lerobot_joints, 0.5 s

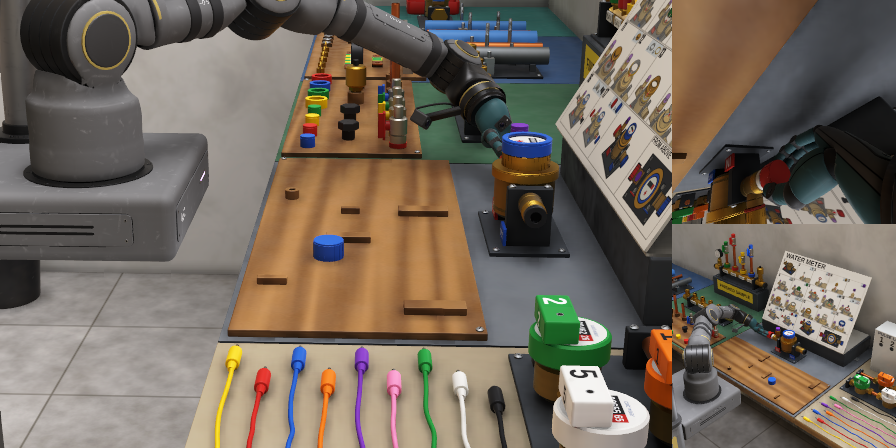R joints -49 80 -35 45 -30 75 -17, 573 124 875, -1 -100 0, 71 -1 -71, 26, tips 12 19 104, 19 56 105, 5 58 105. Torso joints 531. Base. Camera 389 -1261 1264, -3 95 -32, 100 3 0
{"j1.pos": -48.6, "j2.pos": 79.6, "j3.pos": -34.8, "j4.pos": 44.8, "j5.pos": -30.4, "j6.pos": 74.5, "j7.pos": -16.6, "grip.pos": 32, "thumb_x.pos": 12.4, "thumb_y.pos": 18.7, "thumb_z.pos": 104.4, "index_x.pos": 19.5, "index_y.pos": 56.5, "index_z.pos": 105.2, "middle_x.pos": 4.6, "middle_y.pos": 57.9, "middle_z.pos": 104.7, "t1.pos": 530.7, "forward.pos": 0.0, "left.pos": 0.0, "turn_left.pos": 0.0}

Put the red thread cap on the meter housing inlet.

{"j1.pos": -48.2, "j2.pos": 78.3, "j3.pos": -34.7, "j4.pos": 47.1, "j5.pos": -30.0, "j6.pos": 73.3, "j7.pos": -16.0, "grip.pos": 13, "thumb_x.pos": 13.7, "thumb_y.pos": 36.1, "thumb_z.pos": 100.2, "index_x.pos": 18.2, "index_y.pos": 46.8, "index_z.pos": 102.4, "middle_x.pos": 4.6, "middle_y.pos": 50.2, "middle_z.pos": 102.0, "t1.pos": 530.7, "forward.pos": 0.0, "left.pos": 0.2, "turn_left.pos": 0.0}
